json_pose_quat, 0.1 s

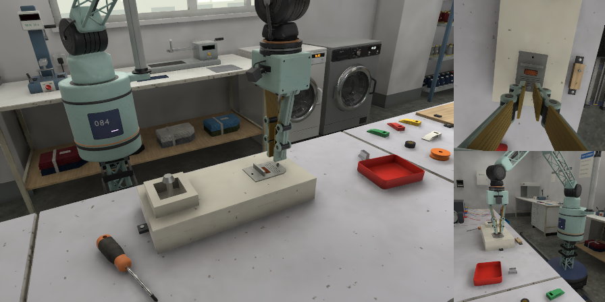R 881 362 114, -1 0 -100, -100 0 1, 18. Camera 1455 -29 461, -82 36 -45, 43 90 -5
{"arm": {"position": [0.881, 0.362, 0.114], "rotation": [0.005, 0.707, -0.707, -0.004], "gripper": 0.018}}

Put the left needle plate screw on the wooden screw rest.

{"arm": {"position": [0.882, 0.362, 0.110], "rotation": [-0.002, 0.707, -0.707, 0.000]}}
